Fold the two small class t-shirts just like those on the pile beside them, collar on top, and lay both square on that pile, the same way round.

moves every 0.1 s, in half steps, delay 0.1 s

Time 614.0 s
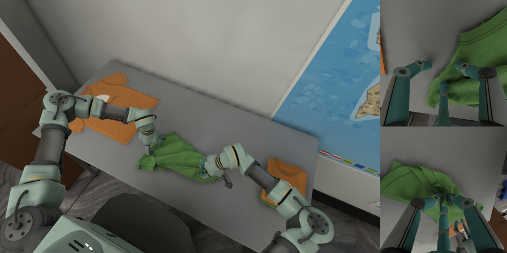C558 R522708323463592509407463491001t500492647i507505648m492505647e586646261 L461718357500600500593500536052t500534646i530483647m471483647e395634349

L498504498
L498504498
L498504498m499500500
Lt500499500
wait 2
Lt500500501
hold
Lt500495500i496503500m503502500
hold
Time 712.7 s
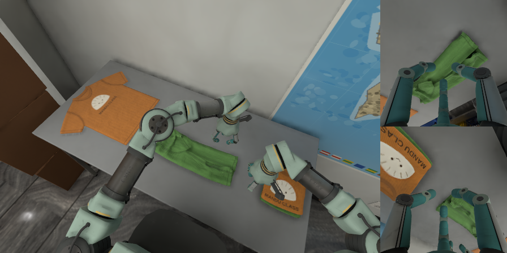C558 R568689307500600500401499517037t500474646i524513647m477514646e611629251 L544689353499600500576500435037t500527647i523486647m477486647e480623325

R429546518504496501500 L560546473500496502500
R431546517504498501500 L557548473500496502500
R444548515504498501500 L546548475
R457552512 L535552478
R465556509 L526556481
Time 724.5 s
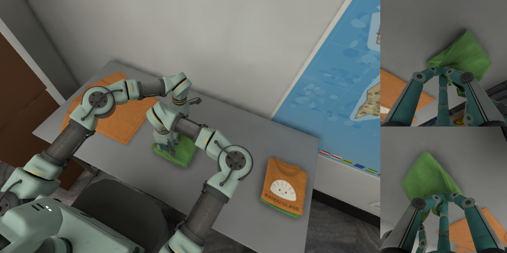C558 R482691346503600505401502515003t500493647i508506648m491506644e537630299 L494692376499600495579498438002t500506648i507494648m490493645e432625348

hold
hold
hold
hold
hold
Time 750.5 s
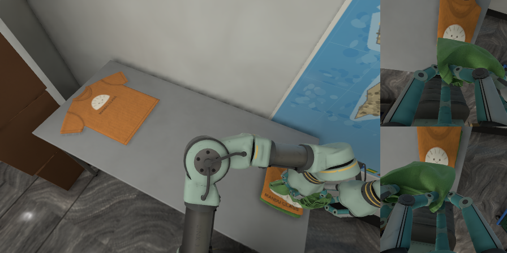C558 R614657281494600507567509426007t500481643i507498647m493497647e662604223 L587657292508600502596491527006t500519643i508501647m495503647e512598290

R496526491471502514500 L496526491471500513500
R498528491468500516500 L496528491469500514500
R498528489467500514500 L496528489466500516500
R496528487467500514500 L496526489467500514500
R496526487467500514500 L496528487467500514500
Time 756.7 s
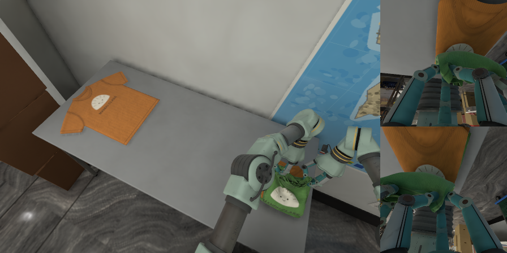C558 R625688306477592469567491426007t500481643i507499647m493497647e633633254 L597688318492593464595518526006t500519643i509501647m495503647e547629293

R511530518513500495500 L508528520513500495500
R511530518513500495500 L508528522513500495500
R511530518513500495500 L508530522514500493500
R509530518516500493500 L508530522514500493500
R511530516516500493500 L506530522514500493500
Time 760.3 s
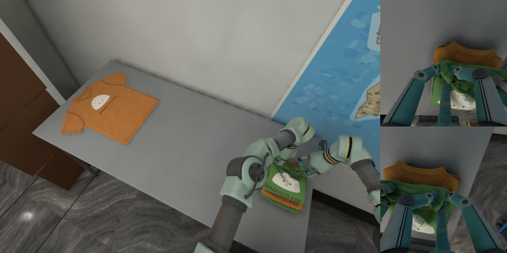C558 R633704323490600499566506425007t500481643i507498647m493497647e639639252 L604704336505600494596497528006t500519643i508501647m495503647e545637296

hold
hold
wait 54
R500498498500500498500 L498500500502500500500m532512474
R502498500t500511495i477493483m525493482 L498500502504500501500t500490495i477508483m523507482
R504498503503500496500t500500501i498505495m503505495 L497500504506500501500t500500501i497496495m501494495
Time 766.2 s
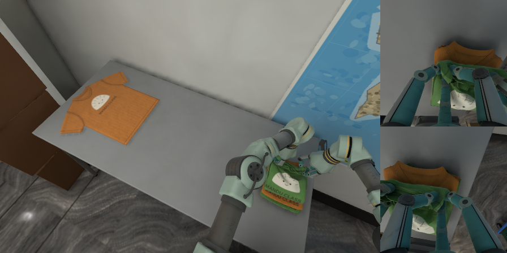C558 R633704323490600499566506425007t500481643i507499647m493497647e638639252 L604704336506600495596496528006t500519643i508501647m495503647e545637296

R504498503505500497500t500492503i515514499m485515499 L497498504506500499500t500508503i514486500m483484500
R504498501507500497500t500490503i518515500m482517500 L497496504506500499500t500511503i517485500m480483500
R502496500507500497500t500490503i519513501m480516501 L500496502507500497500t500511503i519487502m480485502
R502496500507500497500i509506501m490507501 L500496500507500497500t500506502i509494501m489492501
R502496500507500497500t500499500m497501500 L500496502507500497500t500501500i503499500m494495500
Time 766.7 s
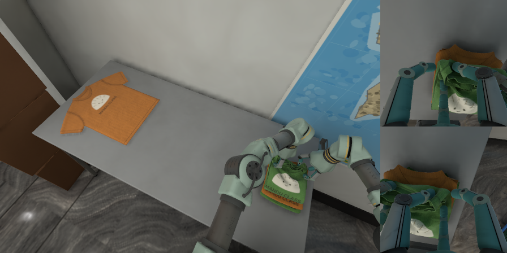C558 R634704325492600503566507426042t500471647i525514646m475515646e639639252 L604704338506600499596495528041t500530647i525485647m476486646e544636296

R505496505509500498500i499500501 L500496508507500495500t500498499i499501500m497498500
R508496510511500496500t500505498i498499499m502498499 L503496515509500496500
R511496515511500494500t500507498i493496498m506496498 L504496519511500494500t500497499i497502499m502502500
R511496515511500494500m506497498 L504496521513500495500t500494498i493504497m508505498
R513496517513500495500t500504499 L504496521513500495500t500491497i489506495m512508496
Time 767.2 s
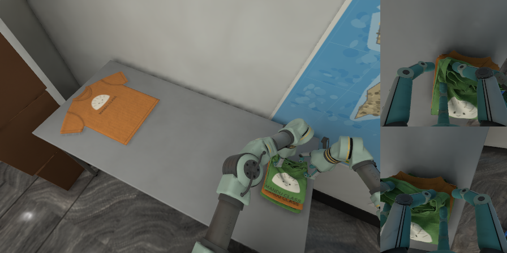C558 R636704328495599509567510426035t500475645i522513645m477513645e641639251 L605704341509599505596490527042t500528646i524486646m473484646e542636297

R513496517513500495500t500502500i499499500m501500500 L504494523513500495500t500493498i492505497m510506497
R513494517513500495500t500500501i501500501m499500501 L504494523513500495500t500497500i497502500m504503499
R513492517513500495500i502501501m499501501 L505492524516500493500t500500501i501499502m499500501
R513492519516500493500m499501501 L505492524516500493500t500501502i502499502m498498502
R514490519516500493500 L506490522516502493500i502499502m498498502
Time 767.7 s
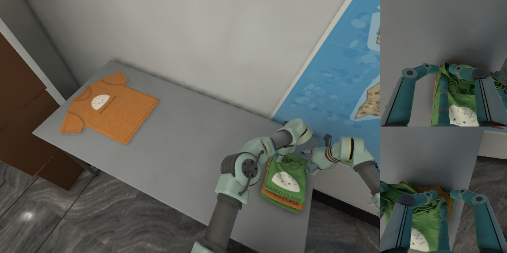C558 R639703333499598518567514427032t500477646i521512645m479512645e642639251 L607703347513598515595483526024t500521645i517490644m482490644e541636298

R513492519516500493500i501501501m499501501 L505492524516500493500t500501501i502499501m498499501
R515488517513500495500t500494501i504502501m497502501 L506488522513500495500m499499501
R512474511511500494500 L501474516511500494500t500506501i506497501m496498501
R510454502509500496500 L494454509509500496500t500507501i506496501m495497501
R507438493507500497500 L489438502507500497500m495497501
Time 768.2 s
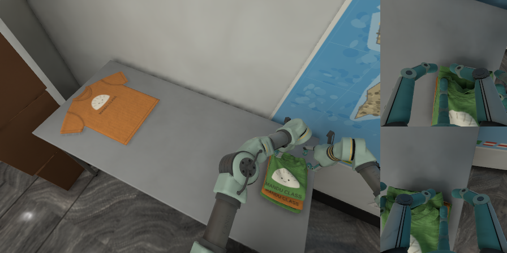C558 R643701338503596528568518429040t500472647i524514646m476514646e643638250 L608701352517595524594477524033t500524646i521488646m478487646e540635298

R504432489507500497500 L488432498504500499500
R499434475500500500500 L485432483500500500500m500499500
R493432462496500501500 L480434469495500503500i501500500m501500500
R488432451491500504500 L474432458491500504500
R484432446489500506500 L471432453489500506500
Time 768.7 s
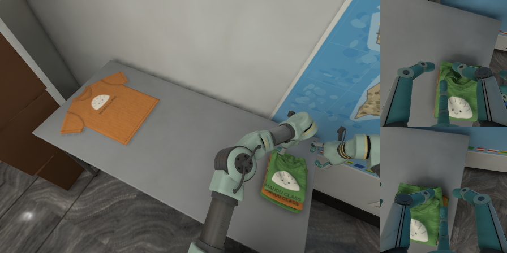C558 R643687334504596529568519429041t500471647i525514646m476514646e648629246 L605687350517595525594476524041t500528647i524486646m475485647e535626298

R479440441484500507500 L470440445484500507500
R476450438480500510500 L471450439480500508500
R473458433476500509500 L470458435476500509500
R472464435476500509500 L472462435476500509500
R479474453482500507500 L481474453
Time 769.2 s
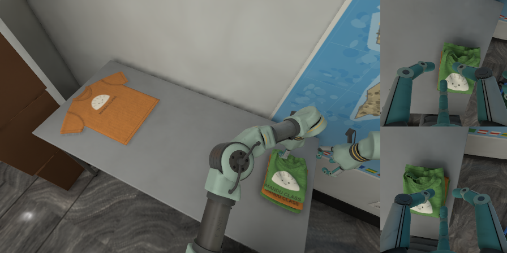C558 R638676321498599517567513427041t500471647i525514646m476514646e651619241 L599676338512598513595485526041t500528647i525486646m475485647e530616296

L489486473491500504500
R496494491 L496496491
hold
hold
hold
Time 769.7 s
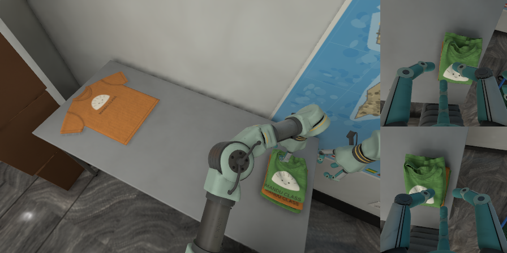C558 R637674317496599511567511426041t500471647i525514646m476514646e651616240 L597674334510599507596489527041t500528647i525486646m475485647e529614296

hold
R498496498
R500496500
hold
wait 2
R477510483500502500500 L474512487498490502500
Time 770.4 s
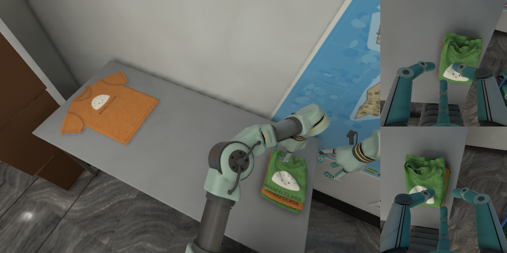C558 R637673317496599511567511426041t500471647i525514646m476514646e650616241 L597674334510599507596489527041t500528647i525486646m475485647e529614296

R455522469498504498500 L449528478497478504500
R437532457 L427540469495470503500
R433534456496504497500 L423542466495468503500
R433534456496504497500 L423542466495468503500e434506511
R435536456496504497500 L425544467495468505500
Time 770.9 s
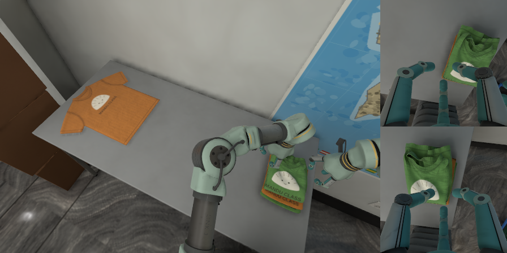C558 R627679311498600510565509425041t500471647i525514646m476514646e653616239 L586680329507600506590491542041t500529647i525486646m475485647e518614298

R435536456496504497500 L425544467495468505500
R435534456 L425544467493468505500
R435534456496502497500 L425544467493468505500
R435534456496502497500 L423544468493468505500
R435536456495504497500 L423544466493468505500
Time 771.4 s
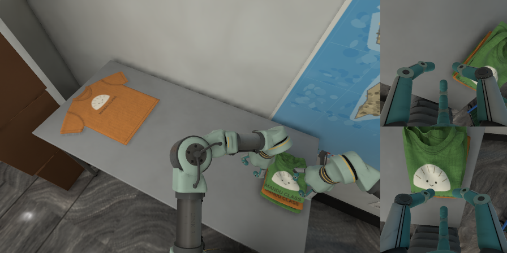C558 R613687302500600507564506423041t500471647i525514646m476514646e652617239 L570690322503600503578496563041t500529647i525486646m475485647e504616299

R439532459 L429540469495470505500
R457522469 L452528476497478504500
hold
L495500495
hold
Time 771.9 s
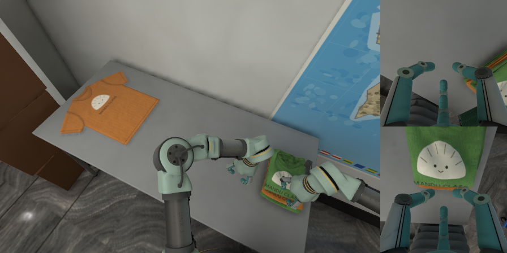C558 R604692296502600505562503422041t500471647i525514646m476514646e650619242 L559697317500600501566499575041t500529647i525486646m475485647e493619299

R502498498
hold
hold
R500498498
R502498498
hold
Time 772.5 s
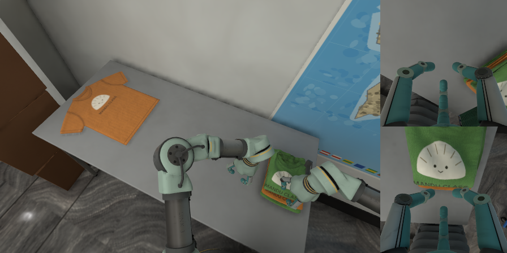C558 R604692296502600505562503422041t500471647i525514646m476514646e650619242 L559697317500600500566500575041t500529647i525486646m475485647e493619299

hold
hold
B500502500
B500506500
B500512500
B500519500
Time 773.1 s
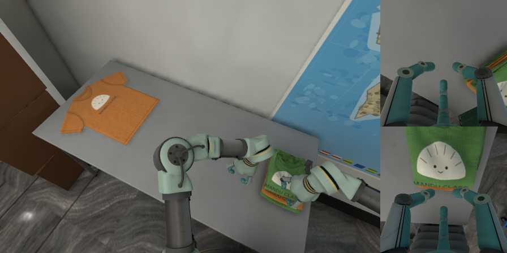C558 R604692296501600505562503422041t500471647i525514646m476514646e649619242 L558697318500600501566500575041t500529647i525486646m475485647e492619300

B500526500
B500533500
B500539500
B500545500
B500550500
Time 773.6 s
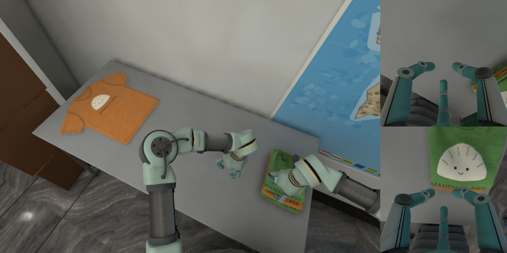C558 R591692302501600505562503422041t500471647i525514646m476514646e637619248 L546697323500600501566500575041t500529647i525486646m475485647e480619306

B501555500
B501560500
B500565500
B500568500
L496498497 B500571500
